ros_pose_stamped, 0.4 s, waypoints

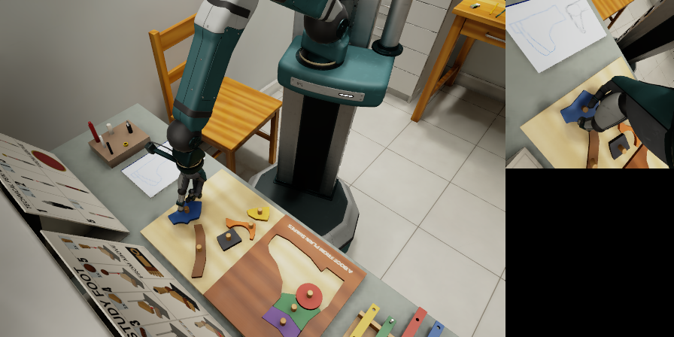R 544 -204 53, 59 -7 -80, -79 10 -60, 7, tips 15 30 125, 19 59 108, 6 43 74. Base. Camera 975 164 814, -61 -25 -75, -38 93 0
pose: {position: {x: 0.5441, y: -0.2040, z: 0.0534}, orientation: {x: -0.627, y: 0.712, z: -0.237, w: 0.209}}
gripper: {position: 0.0067}
thumb: {thumb_x: 0.0150, thumb_y: 0.0296, thumb_z: 0.1246}
index: {index_x: 0.0185, index_y: 0.0593, index_z: 0.1077}
middle: {middle_x: 0.0062, middle_y: 0.0433, middle_z: 0.0744}
base: {forward: 0.0000, left: 0.0000, turn_left: 0.000}

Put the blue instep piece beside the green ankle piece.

pose: {position: {x: 0.5444, y: -0.2037, z: 0.0357}, orientation: {x: -0.628, y: 0.711, z: -0.237, w: 0.210}}
gripper: {position: 0.0077}
thumb: {thumb_x: 0.0151, thumb_y: 0.0283, thumb_z: 0.1246}
index: {index_x: 0.0185, index_y: 0.0591, index_z: 0.1076}
middle: {middle_x: 0.0062, middle_y: 0.0435, middle_z: 0.0749}
